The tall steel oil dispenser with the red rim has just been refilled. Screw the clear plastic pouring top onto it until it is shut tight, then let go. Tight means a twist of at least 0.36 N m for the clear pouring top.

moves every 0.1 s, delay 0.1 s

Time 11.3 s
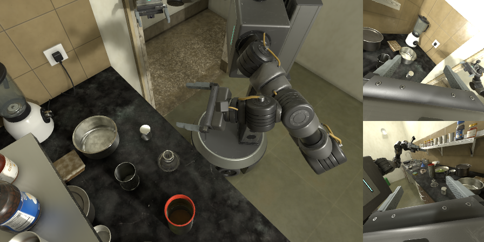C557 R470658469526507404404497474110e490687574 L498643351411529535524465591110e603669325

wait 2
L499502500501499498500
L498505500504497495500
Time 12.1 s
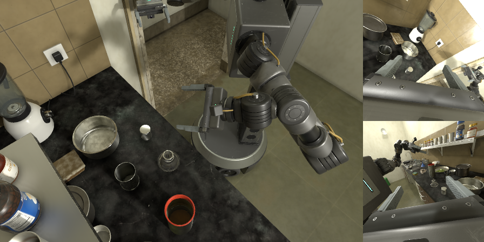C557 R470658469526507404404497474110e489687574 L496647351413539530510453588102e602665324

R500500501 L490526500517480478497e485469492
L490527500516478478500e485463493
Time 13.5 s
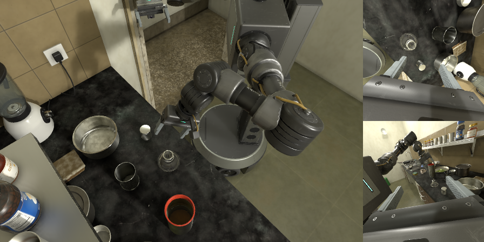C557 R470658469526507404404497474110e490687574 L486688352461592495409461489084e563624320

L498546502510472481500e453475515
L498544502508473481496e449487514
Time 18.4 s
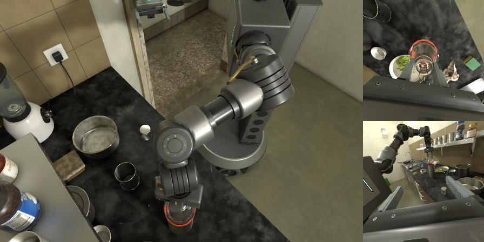C557 R470658469526507404404497474110e490687574 L496677290500600500598500479043e543601334

hold
hold
L500503501500496500500
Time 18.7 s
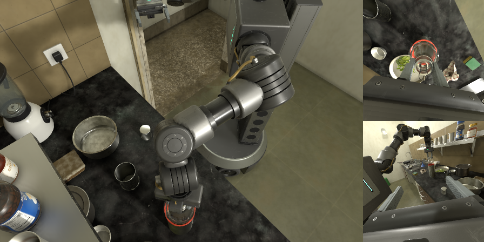C557 R470658469526507404404497474110e490687574 L496677290500600500598500479043e543601334

L500507501500492500500
L500511502500490500500
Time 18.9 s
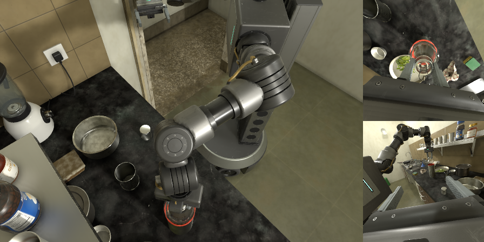C557 R470658469526507404404497474110e490687574 L496678290500600500598500480043e543601334

L499513502500490500500
L500513501500493500500
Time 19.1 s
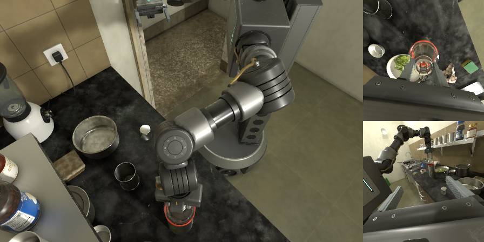C557 R470658469526507404404497474110e490687574 L496680290500600500599500487043e544603333

L500511500
L500509500
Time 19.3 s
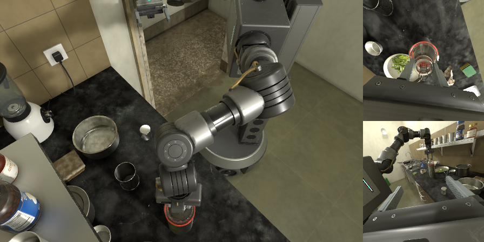C557 R470658469526507404404497474110e490687574 L496683291500600500600500493043e544604331

L500509501
L500507501
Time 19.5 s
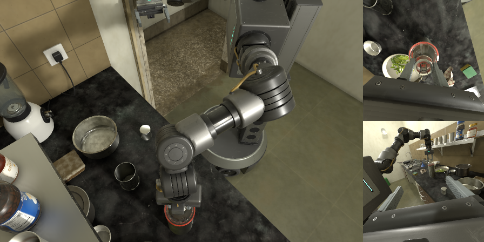C557 R470658469526507404404497474110e490687574 L496685291500600500600500493043e545606330

L500507500500502500500
L500508500500513500500
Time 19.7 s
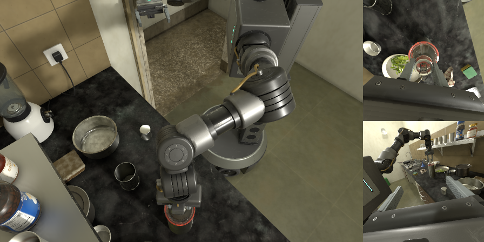C557 R470658470526507404404497474110e490687574 L496685291500600500600500493043e545606330

L499508499500528500500
L500508499500545500500
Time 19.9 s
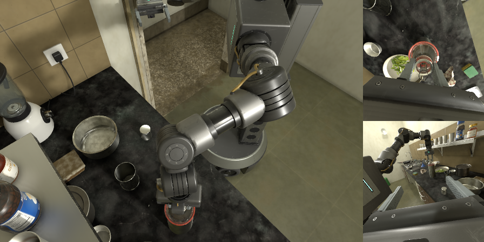C557 R470658470526507404404497474110e490687574 L496685291500600500599500487043e545606330

L500508499500557499500
L501508499500562499500e495488509
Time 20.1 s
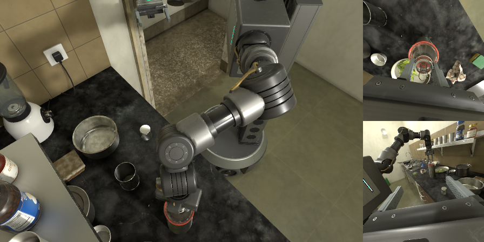C557 R470658470526507404404497474110e490687574 L496685291499600499592500460043e545604331

L501508499500564499500
L501508499500565499500
